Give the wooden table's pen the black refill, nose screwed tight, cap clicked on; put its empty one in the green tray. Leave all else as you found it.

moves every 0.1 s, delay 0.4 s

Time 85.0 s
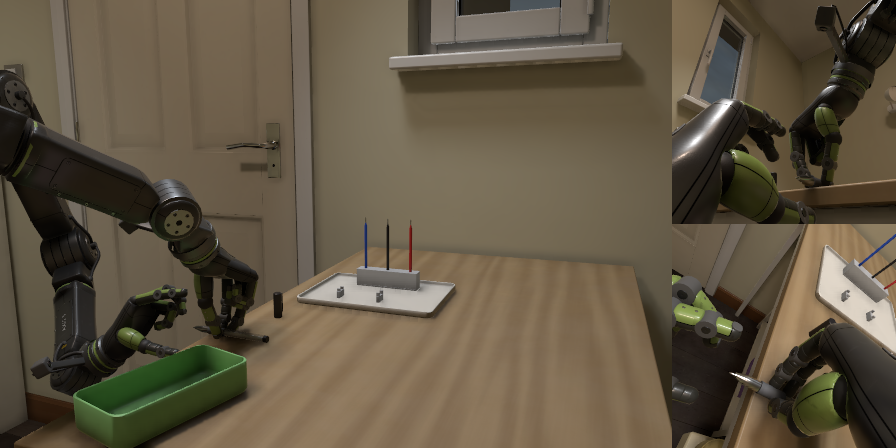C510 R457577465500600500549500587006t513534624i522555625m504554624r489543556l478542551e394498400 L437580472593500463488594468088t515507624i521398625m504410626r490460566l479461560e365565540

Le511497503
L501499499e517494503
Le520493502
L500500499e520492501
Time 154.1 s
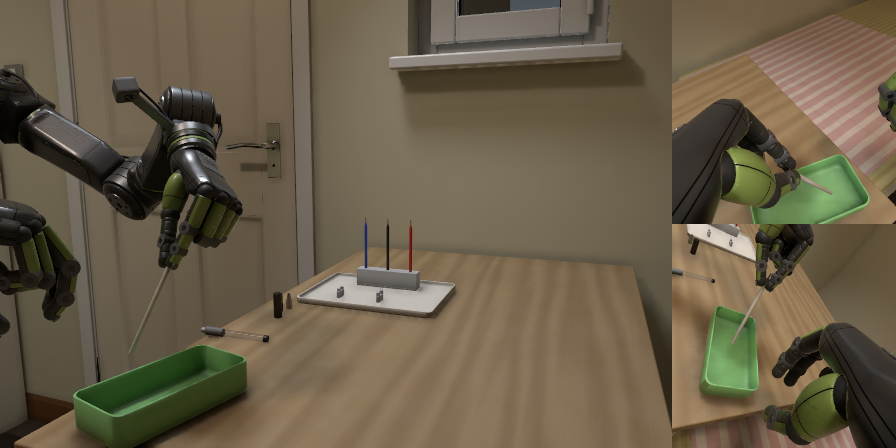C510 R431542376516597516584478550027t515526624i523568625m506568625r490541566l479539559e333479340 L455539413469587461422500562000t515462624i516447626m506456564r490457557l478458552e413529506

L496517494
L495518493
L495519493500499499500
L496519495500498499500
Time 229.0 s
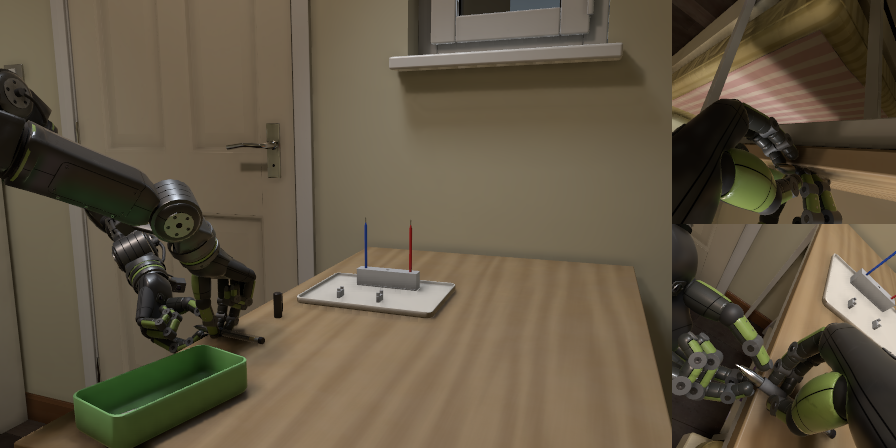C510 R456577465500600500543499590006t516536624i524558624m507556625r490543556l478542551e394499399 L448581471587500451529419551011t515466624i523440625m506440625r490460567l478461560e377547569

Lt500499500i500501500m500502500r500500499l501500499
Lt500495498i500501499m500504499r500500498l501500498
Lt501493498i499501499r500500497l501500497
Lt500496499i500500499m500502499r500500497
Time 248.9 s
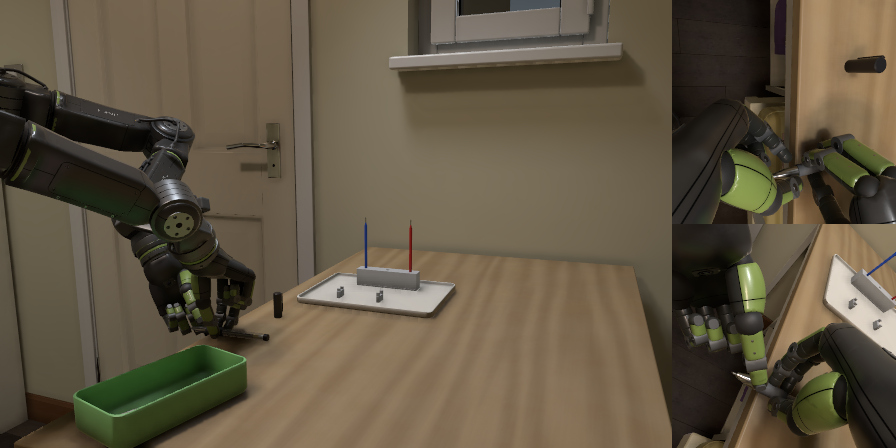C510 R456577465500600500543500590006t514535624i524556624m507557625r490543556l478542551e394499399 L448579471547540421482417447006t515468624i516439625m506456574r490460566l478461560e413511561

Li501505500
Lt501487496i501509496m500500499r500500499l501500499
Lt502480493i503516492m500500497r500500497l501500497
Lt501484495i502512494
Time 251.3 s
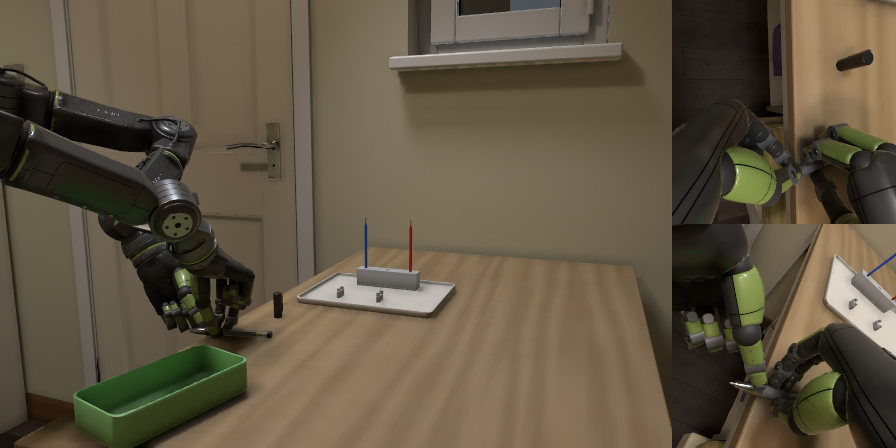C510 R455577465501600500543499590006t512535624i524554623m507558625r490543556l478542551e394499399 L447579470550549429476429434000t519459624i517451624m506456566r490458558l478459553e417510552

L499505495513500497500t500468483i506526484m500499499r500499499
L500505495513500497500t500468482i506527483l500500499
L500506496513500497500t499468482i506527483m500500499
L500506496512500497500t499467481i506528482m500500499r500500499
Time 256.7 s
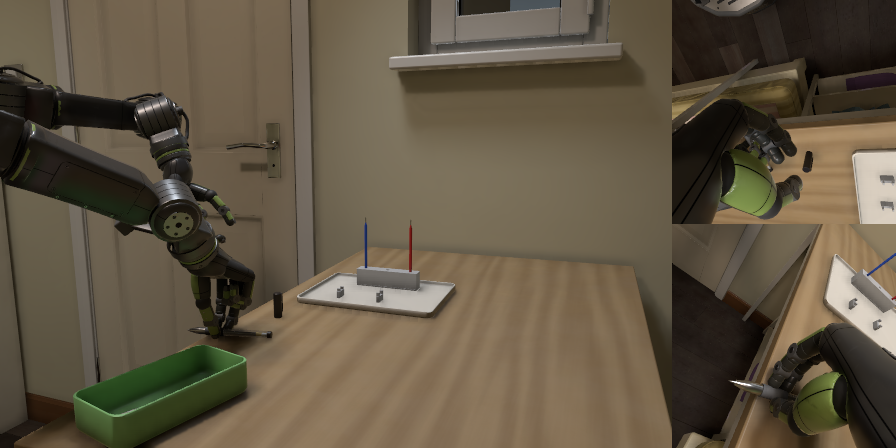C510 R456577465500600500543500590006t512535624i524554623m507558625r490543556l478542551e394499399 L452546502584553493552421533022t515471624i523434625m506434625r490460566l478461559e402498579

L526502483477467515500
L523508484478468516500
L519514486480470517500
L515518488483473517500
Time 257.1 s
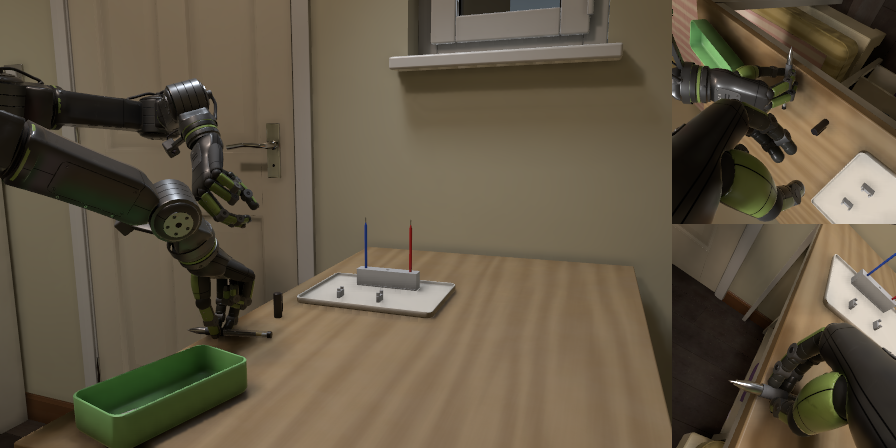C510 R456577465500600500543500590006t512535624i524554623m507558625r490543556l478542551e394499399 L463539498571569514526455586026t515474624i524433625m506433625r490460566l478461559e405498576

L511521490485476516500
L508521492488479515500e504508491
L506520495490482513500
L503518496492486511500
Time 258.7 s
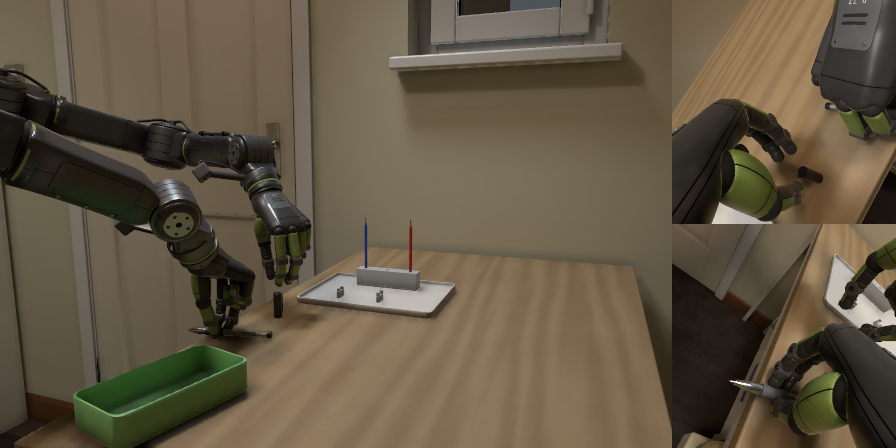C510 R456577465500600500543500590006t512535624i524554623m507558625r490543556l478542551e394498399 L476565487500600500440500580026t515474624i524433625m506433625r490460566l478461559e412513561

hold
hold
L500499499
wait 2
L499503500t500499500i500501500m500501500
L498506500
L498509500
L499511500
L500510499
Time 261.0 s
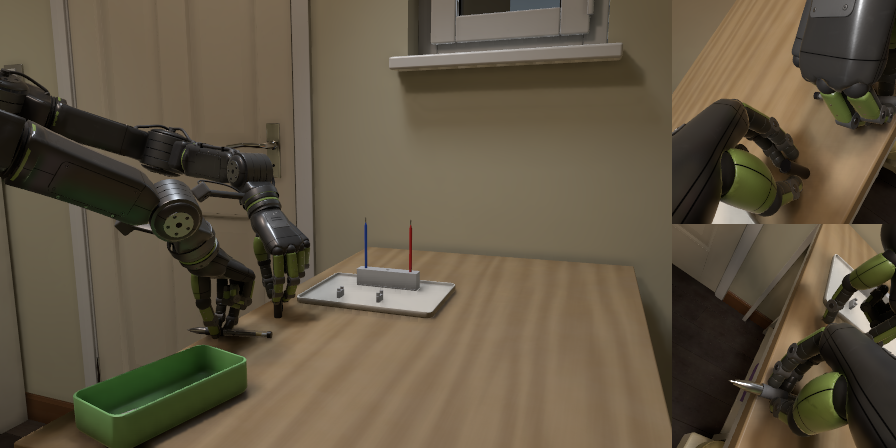C510 R456577465500600500543500590006t512535624i524554623m507558625r490543556l478542551e394498399 L475572487500600500441500580012t515468624i524441626m506441626r490460566l478461559e411516561

Lt501490497i499502499m500503498r500500498l501500498
Lt501488496i499502499m500504498r500500497
Lt501492497l501500497
Li499504498r500500497
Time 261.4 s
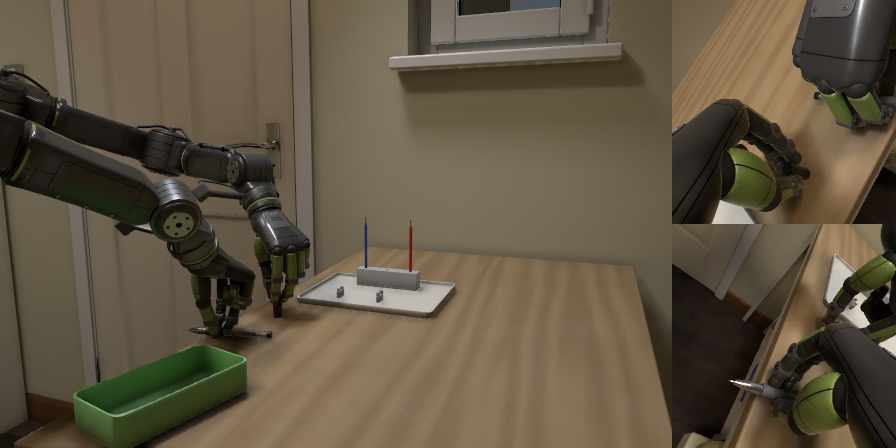C510 R456577465500600500543500590006t512535624i524554623m507558625r490543556l478542551e394498399 L475572487500600500441500580008t515468625i525446626m506445626r490460566l478461559e411516561

Lt501494498r500500497l501500498
Lt501493498l500500498
Lr500500497l500500498
Lt501492498l500500498
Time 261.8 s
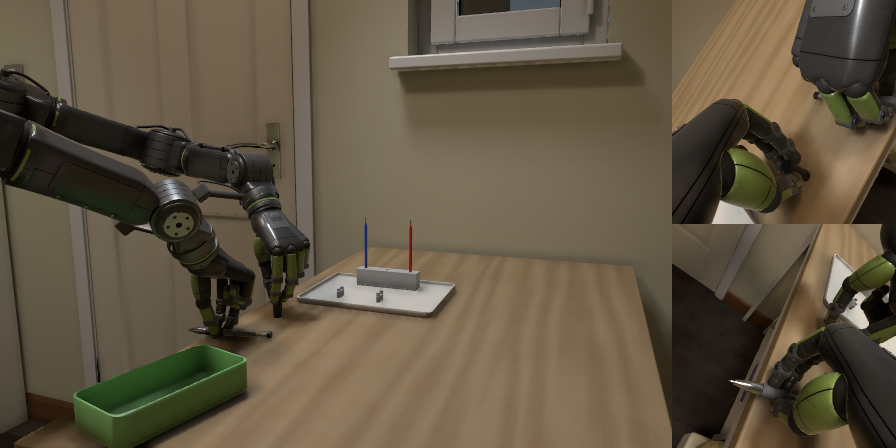C510 R456577465500600500543500590006t512535624i524554623m507558625r490543556l478542551e394498399 L475572487500600500441500580006t515465624i524444626m506445625r490460563l479461557e411516561

L500496500r500499497l500499498
L500490500l500499498
L499482500i498505498
L497475500499499499500r500499499l500499499
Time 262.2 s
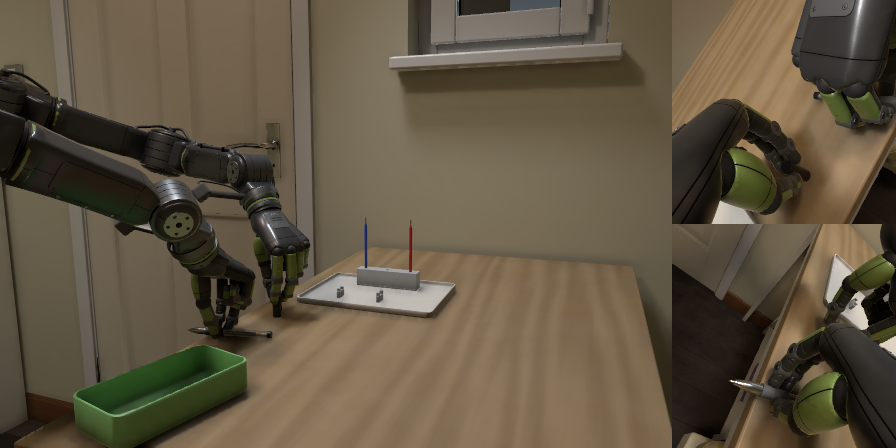C510 R456577465500600500543500590006t512535624i524554623m507558625r490543556l478542551e394498399 L475572487500600500441500580006t515466624i524445625m506445625r490460560l479461554e411516561

L490475501496497494500t501491497l500499499
L478483503493494488500r499499499
L469492505490493484500r499499499l500499499
L467498505489493483500t501490497i499506498m500505498
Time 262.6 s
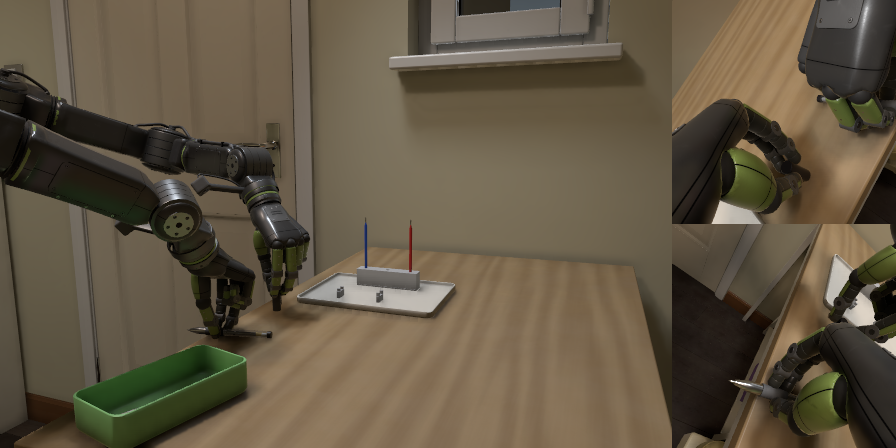C510 R456577465500600500543500590006t512535624i524554623m507558625r490543556l478542551e394498399 L475568488500600500441500580006t515466624i524445625m506445625r490459557l479460552e411515561

L468502504489493483500r500498499
L469504503489493484500
L470504503489493485500
L471504503489493484500
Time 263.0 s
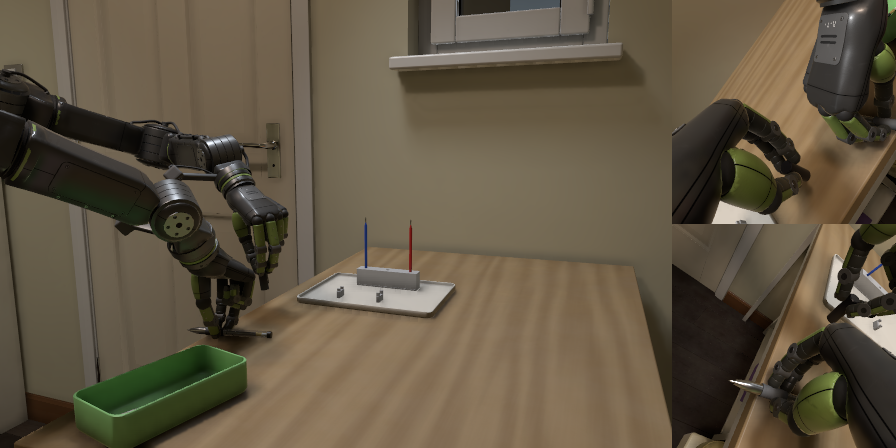C510 R456577465500600500543500590006t512535624i524554623m507558625r490543556l478542551e394499399 L467560489516598491436518575006t515465624i523445625m506445625r490458556l478459551e403514573

L472504503490493484500
L472504503490492484500
L475506502490492484500e448539494
L477508500490492484500e442542485
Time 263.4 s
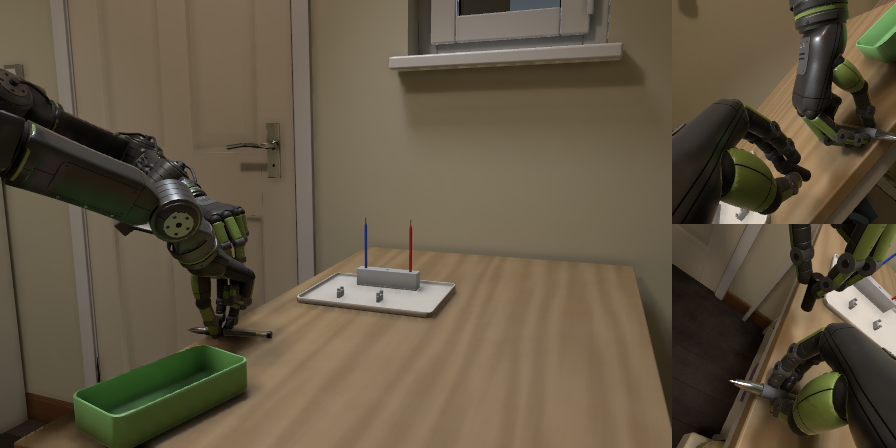C510 R456577465500600500543500590006t512535624i524554623m507558625r490543556l478542551e394499399 L454561490541589479437545563006t515465624i524445625m507445625r490457556l478458551e387521584

L479510497490492484500e438544474
L483514495491492485500e444539468
L485516492492492486500e463528471
L486517487491492485500e487521475
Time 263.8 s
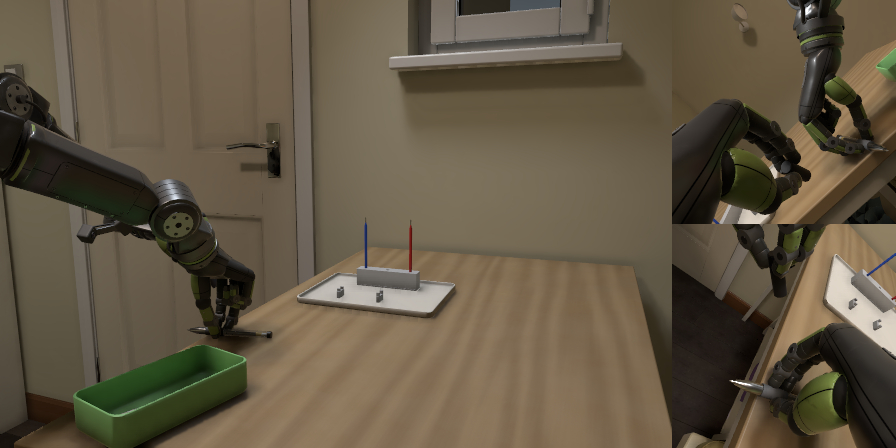C510 R455577465501600500543500590006t512535624i524554623m507558625r490543556l478542551e394499399 L443562490563572471445568549006t516465624i524445625m507445625r490457556l478458551e367536585

L487520480489492482500e501522470
L488523473488492480500
L489525469488492480500
L492524470488492481500
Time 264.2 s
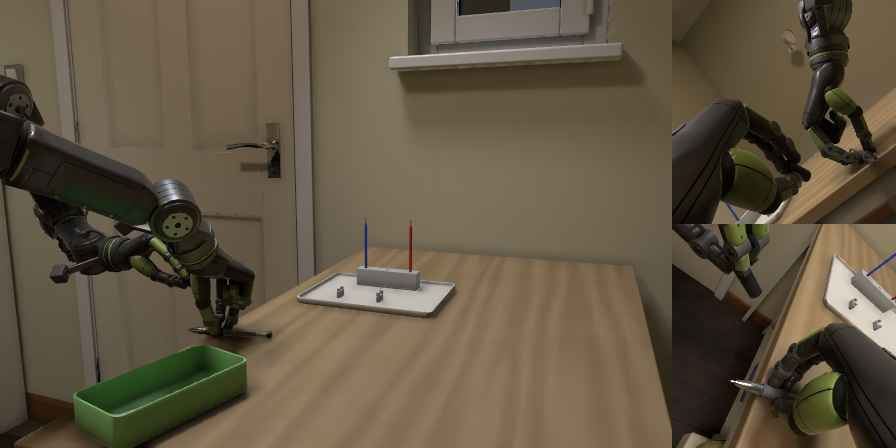C510 R455577465501600500543499590006t511536624i524554623m507558625r490543556l478542551e394499399 L435566488580551470458585532006t516465624i524445625m507445625r490457556l478458551e345551573

L496521473490493483500
L501515479493495488500
L507507489497498495500
L509502496499499499500
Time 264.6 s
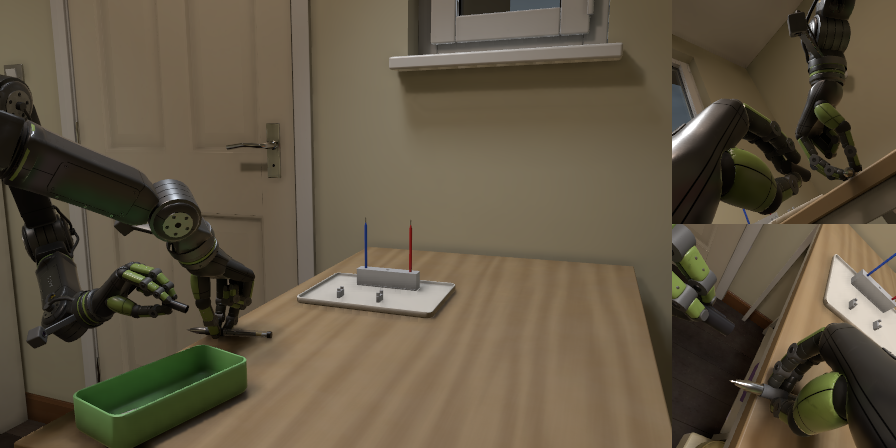C510 R455577465501600500543500590006t511536624i524554623m507558625r490543556l478542551e394499399 L430575479594521474482598511006t516465624i524445625m507445625r490457556l478458551e347562556

hold
hold
hold
hold
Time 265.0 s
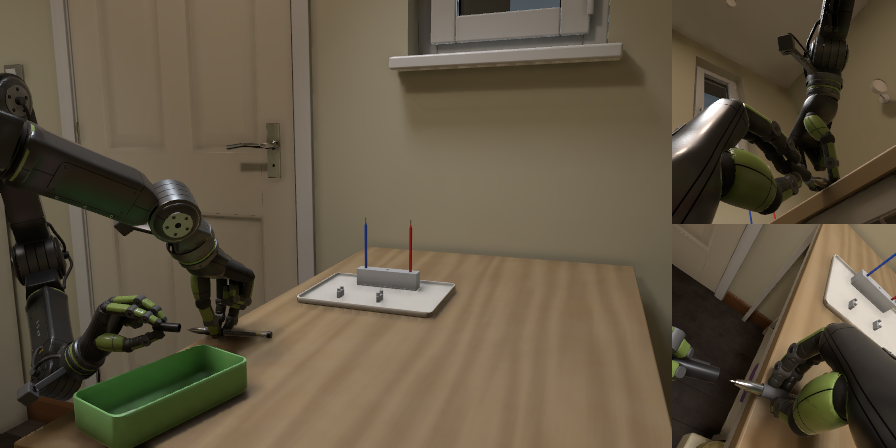C510 R455577465501600500543499590006t512536624i524554623m507558625r490543556l478542551e394499399 L430580470598500480500600499006t516465624i524445625m507445625r490457556l478458551e352568537

L501501500
hold
L501501500
hold
L501500500
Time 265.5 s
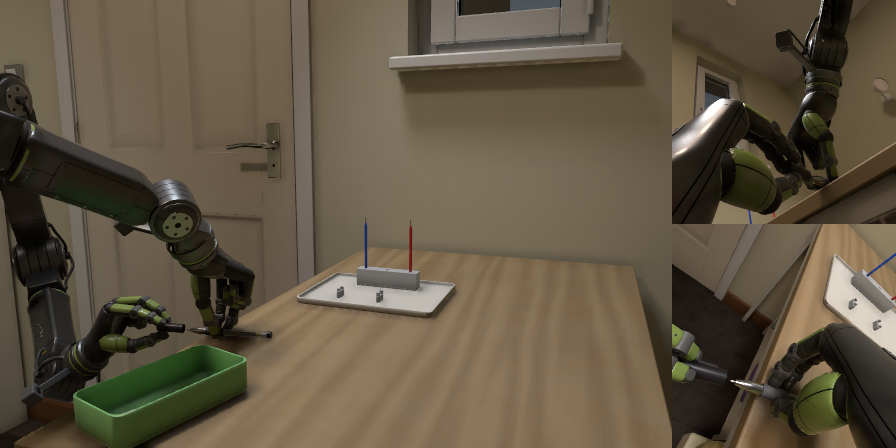C510 R455577465501600500543499590006t512536624i524554623m507558625r490543556l478542551e394499399 L431580470598500481500600499006t516465624i524445625m507445625r490457556l478458551e353568536

hold
hold
L505500498
L510500497
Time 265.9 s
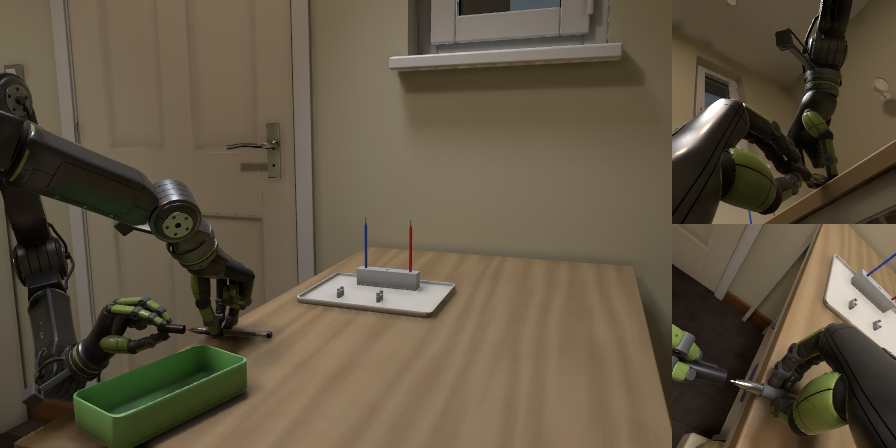C510 R455577465501600500543499590006t512536624i524554623m507558625r490543556l478542551e394499399 L431581470598500481500600499006t516465624i524445625m507445625r490457556l478458551e353568536

L513500497
L514500497
L514500497
L512500497
L508499498
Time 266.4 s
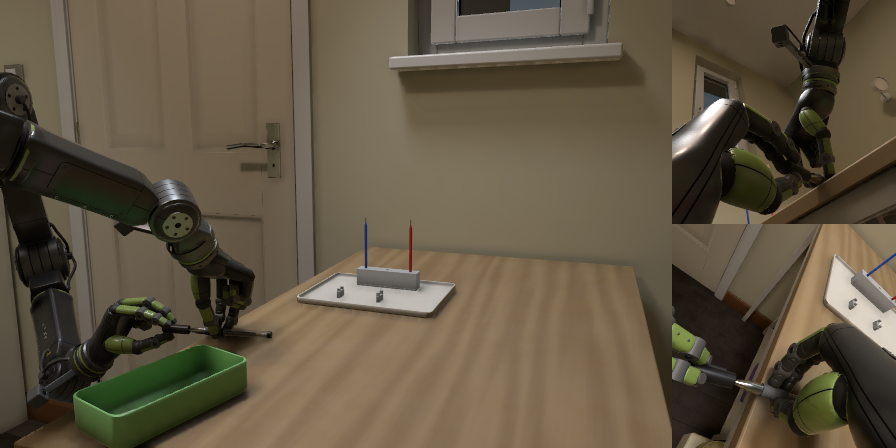C510 R455577465501600500543499590006t512536624i524554623m507558625r490543556l478542551e394499399 L434581470598500481500600499006t516465624i524445625m507445625r490457556l478458551e354568535

hold
hold
L500500500
Lt501488497m499505498
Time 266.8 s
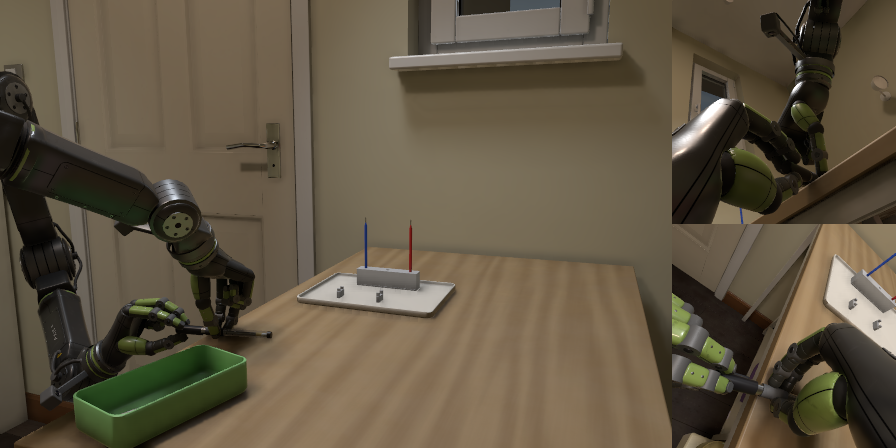C510 R455577465501600500543499590006t512536624i524554623m507558625r490543556l478542551e394499399 L439581468598500481500600499006t516465624i524445625m507445625r490457556l478458551e359568532

L502500500t501482493i498510496m499508496r500500501
L504500499t502480492m499509495
L506500499t502479492i497512495m499510495
L506500498r500500499
L507500498t502481493
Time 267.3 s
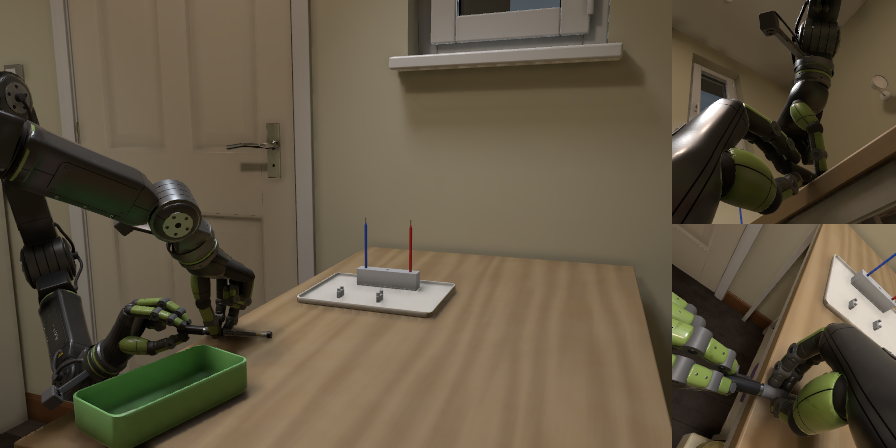C510 R455577465501600500543499590006t512536624i524554623m507558625r490543556l478542551e394499399 L440581468598500481500600499006t516465624i524445625m507445625r490457556l478458551e359568532

L507500498
L507500499
hold
hold
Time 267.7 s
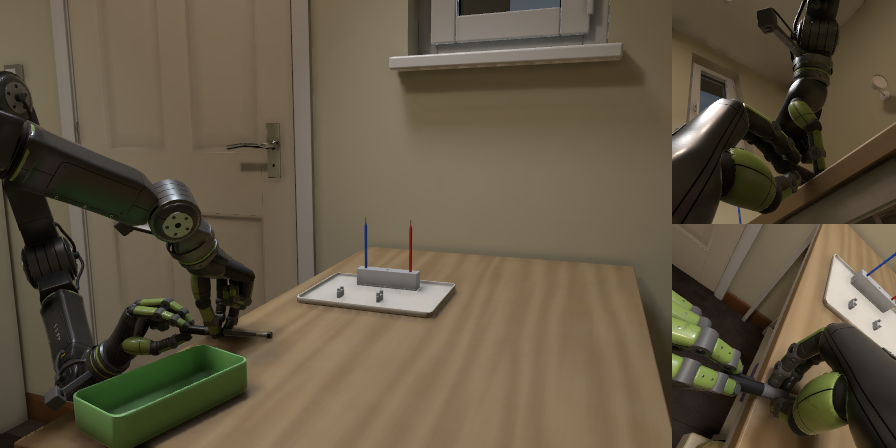C510 R456577465501600500543499590006t512536624i524554623m507558625r490543556l478542551e394499399 L441581468598500481500600499004t515464623i524445625m506446625r490457556l478458551e360568531

L503500499
L501500500t502483494i498510496m500507497
L499500500t501486495i498509497m500506497
L497500500t501487496i498508497m500506498
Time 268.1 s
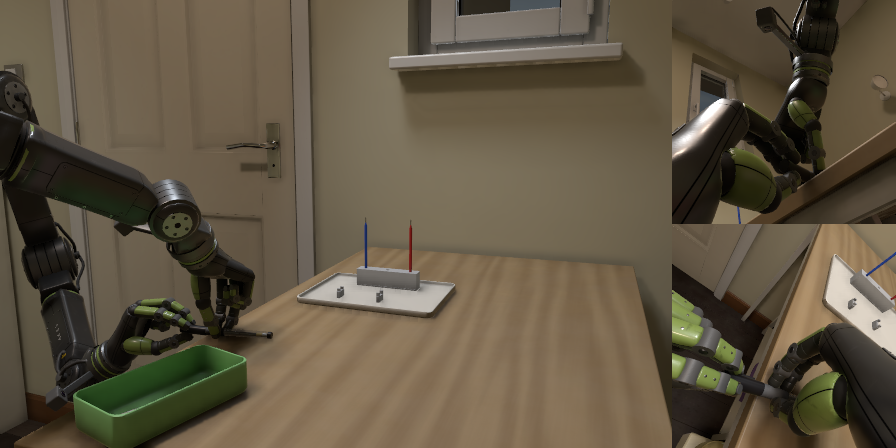C510 R456577465501600500543499590006t512536624i524555623m507558625r490543556l478542551e394499399 L441581468598500481500600499003t515464623i524445625m505446625r490457556l478458550e360568531

L497500500t501488496m500505498
Lt501489497
hold
Lt501489497
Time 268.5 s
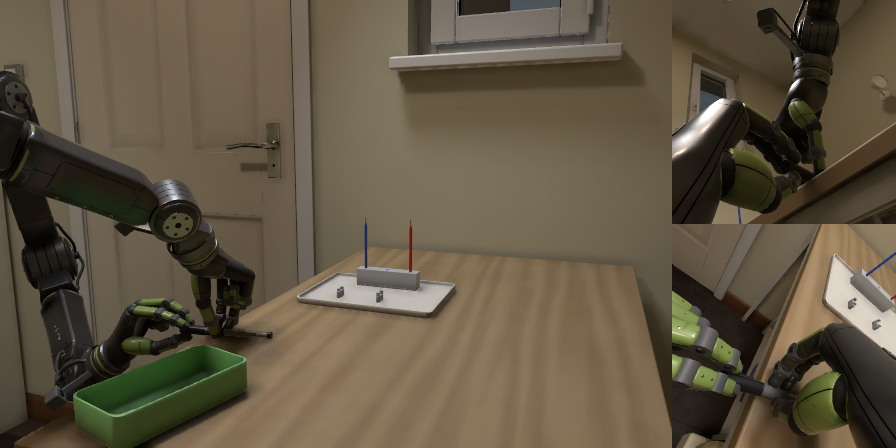C510 R456577465501600500543499590006t512536624i524555623m507558625r490543556l478542551e394499399 L441581468598500481500600499004t515464623i524445625m505446625r490457556l478458550e359568532

R498509498t506527488i498492497m498485493l500500499 Lt501490497i499507498m500504498
R498506498t505523491i498494498m498487495 L501500500
R498503498t505519493i498495499m498489496 Li499506498
R498500498t505516494i499496498m499490496 L501499500m500503499
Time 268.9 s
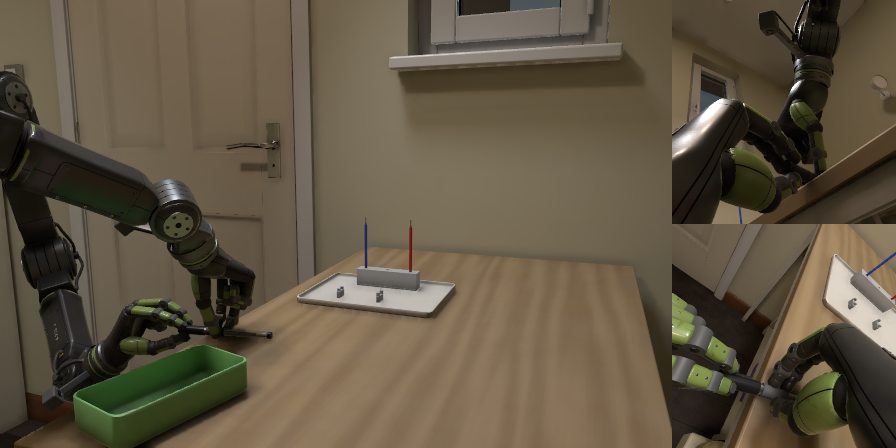C510 R456577465501600500543499590006t512536624i524555623m507558625r490543556l478542551e394499399 L440581468598500481500600499005t515465624i524445625m506446625r490457556l478458550e359568532

R498498498t505514495i499496498m499490496 Lt501491497
R497498499t504512496i499496498m500491496 L498499500
R496498500t503511497i499496499 L497499500
R496499501t503511497m500492497 L496499500
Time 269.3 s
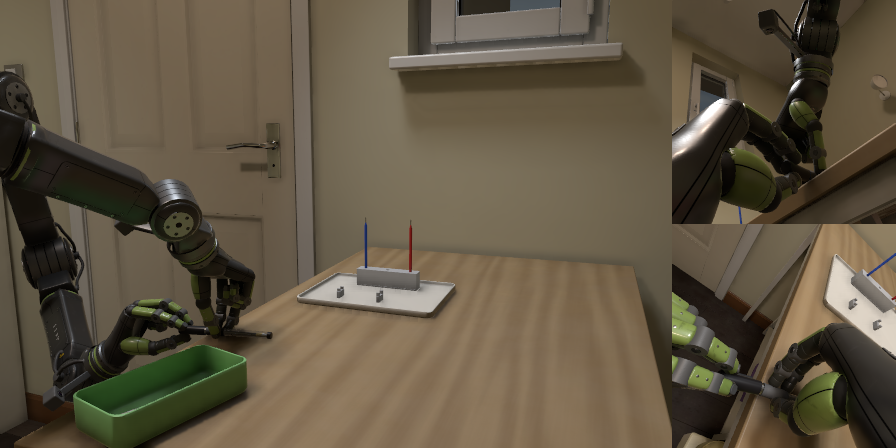C510 R455577465500600500543500590007t512536624i523556625m506559626r490543556l478542551e394498399 L440581468598500481500600499005t515465624i525445626m506446625r490457556l478458550e359568532

R496499501t503511497 L497499500
Ri500497499m499493497 L498499500
Rt502511497
hold
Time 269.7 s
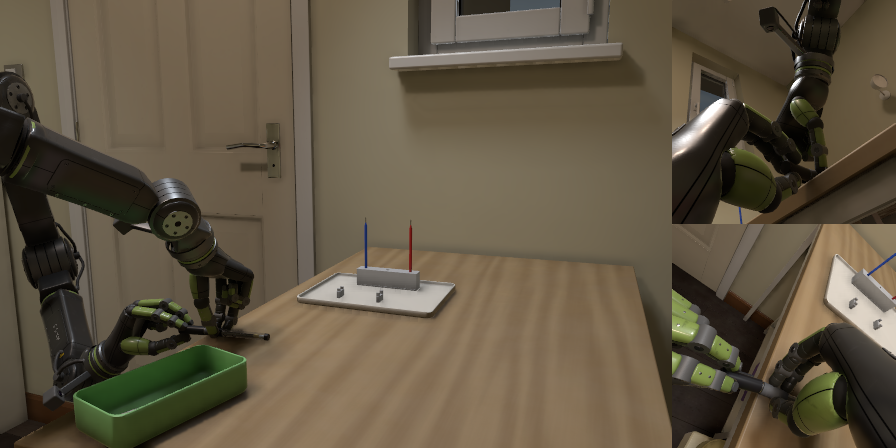C510 R455577464500600500543500590007t513535624i523557624m507559626r490543556l478542551e394497398 L440581469598500481500600499005t515465624i525445625m506445626r490457556l478458550e359568532

Rt502510497m499494497
hold
hold
L499499499
R499499501 L498498499
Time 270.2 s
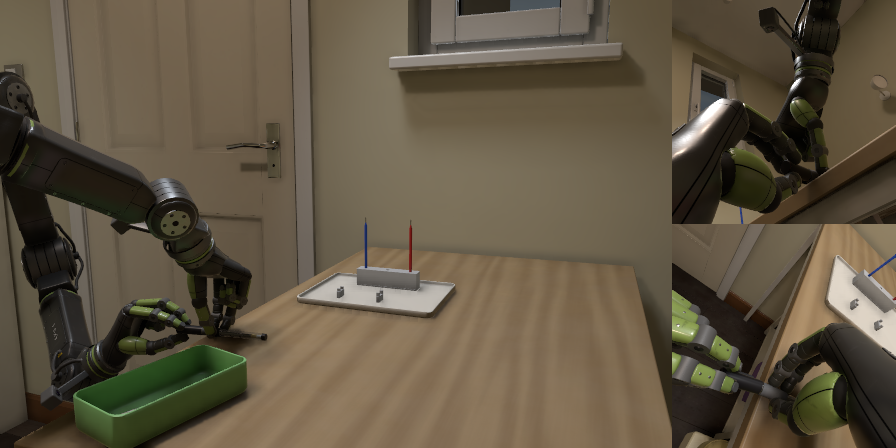C510 R454577465500600500543500590008t512535624i523556624m506558626r490543556l478542551e394497398 L439581469598500481500600499005t515465624i525445625m506445626r490457556l478458550e358568533

hold
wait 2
R499501500t502518494i499494498m500490496r500500501l501500501
R499504500t504527488i498489495m499486493
R499505500t505530487i498488495m499484492
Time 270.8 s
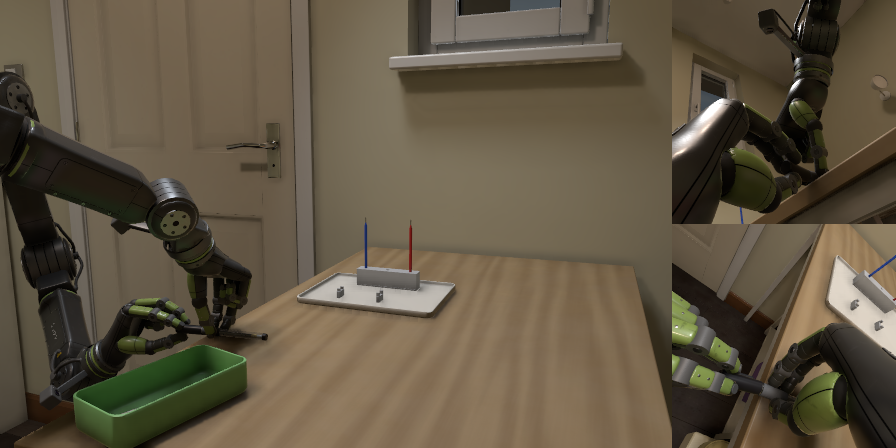C510 R454577465500600500543500590008t512534624i523556624m506558626r490543556l478542551e394497398 L439581469598500481500600499005t515465624i525445625m506445626r490457556l478458550e358568533

R499507499r500500499
R499508499
R499510500t505530487
hold
Rt507531487i497490496
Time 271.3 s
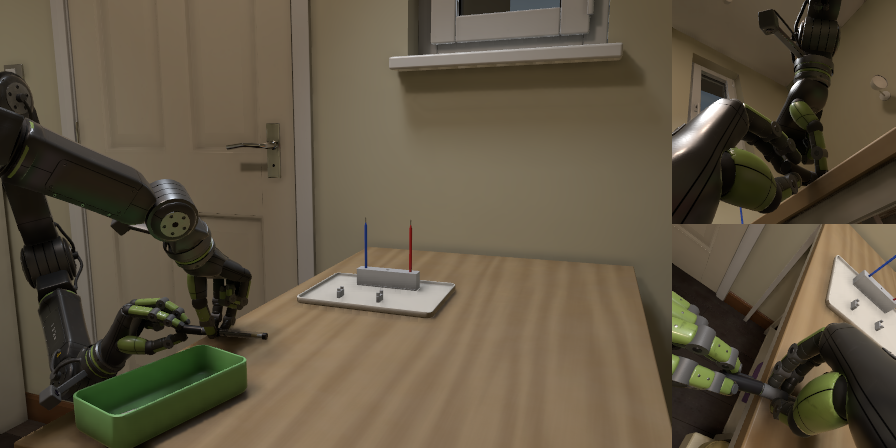C510 R454577465500600500543500590006t511535624i524554624m506558625r490543557l478542551e394497398 L439580468598500481500600499005t515465624i525445625m506446626r490457556l478458550e358568533

hold
hold
R498510499 L502500500t503485495i497509497m500506497r500500501l501500501
L505500499t503478492i496512495m500510495
